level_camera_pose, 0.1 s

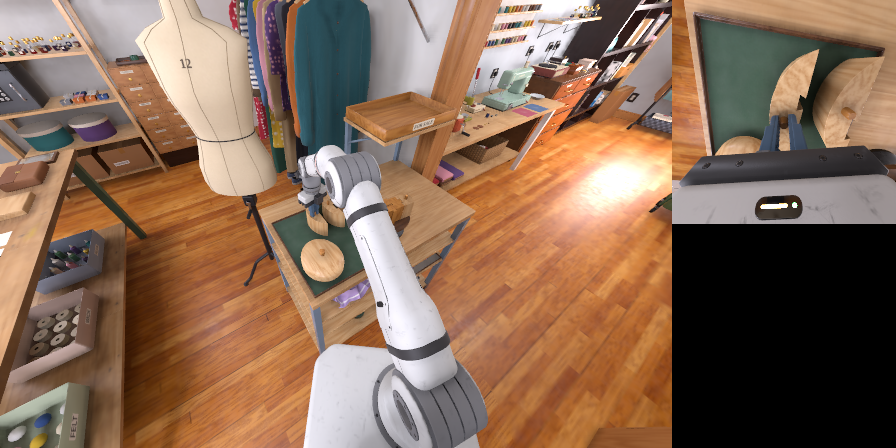R -92 658 679, 0 100 0, 69 0 72, 12. Camera 757, 0 73 68, 100 0 0
R477665420500600500569500572012

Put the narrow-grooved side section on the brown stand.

R477661420500600500569500572000
